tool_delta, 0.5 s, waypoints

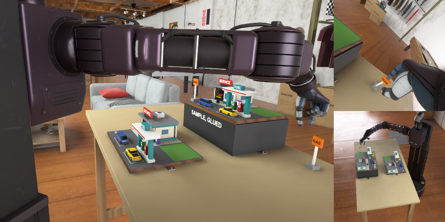R 415 190 673, 0 100 -1, 94 0 33, 13, tips 13 22 104, 13 58 105, 6 36 62, -9 33 56, -18 33 50. Base. Camera 1187, 1 25 97, 100 -3 0

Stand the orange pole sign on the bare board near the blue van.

R483540506500500517499t500500500i500500500m500501500r500500500l500500499
